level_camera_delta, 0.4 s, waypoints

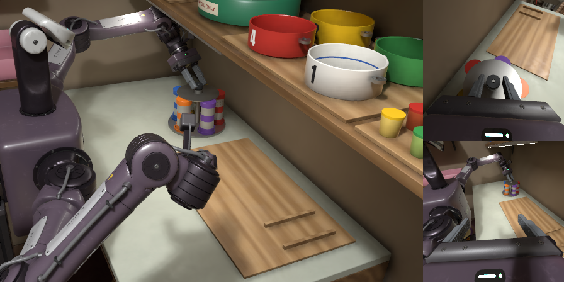R -50 500 798, -22 36 91, 97 0 23, 110. L -11 667 1559, 54 71 -45, -65 0 -76, 41. Base. Camera 827, 3 50 87, 100 -5 0

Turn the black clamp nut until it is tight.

R500500500 L501501499500475500498 B500500500
